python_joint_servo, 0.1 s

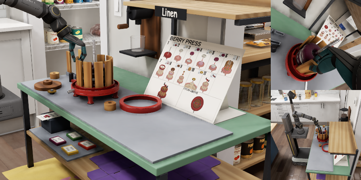R joints -55 -17 -57 125 -50 43 63, 431 -94 178, -3 2 -100, 80 -60 -4, 7, tips 13 28 105, 18 47 106, 3 48 105. Torso joints 494. Base. Camera -362 -1557 558, 57 76 -30, 80 -60 0
arm.servo_j([-0.958, -0.296, -1.000, 2.184, -0.872, 0.757, 1.107])
arm.gripper.move(0.007)
arm.move_thumb(0.013, 0.028, 0.105)
arm.move_index(0.018, 0.047, 0.106)
arm.move_middle(0.003, 0.048, 0.105)
torso.move(0.494)
base.move(0.000, 0.000, 0.000)

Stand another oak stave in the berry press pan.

arm.servo_j([-0.960, -0.284, -1.006, 2.188, -0.870, 0.743, 1.112])
arm.gripper.move(0.006)
